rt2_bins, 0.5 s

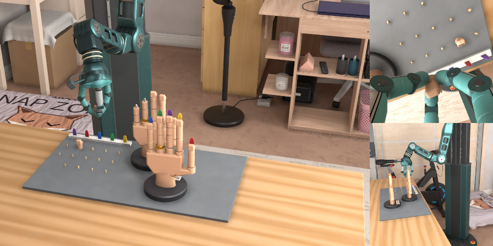R 332 -291 1004, 0 0 -100, -99 17 0, 11, tips 0 -12 150, 12 7 150, -13 7 151. Base. Camera 1778 -823 1792, -76 44 -48, 50 87 1

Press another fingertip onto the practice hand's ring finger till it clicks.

0 185 179 185 127 128 126 254 128 123 131 134 132 133 122 132 134 128 128 128
